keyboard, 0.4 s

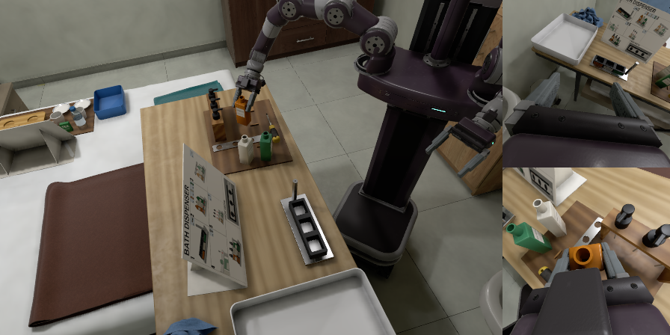R -102 914 1112, -37 67 -65, -87 0 50, 56. L 495 738 619, -72 55 -43, -52 0 85, 94. Base. Camera 1062, -5 76 65, 100 7 0

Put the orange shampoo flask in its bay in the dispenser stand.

R> d16 r77 s39 e3 x8
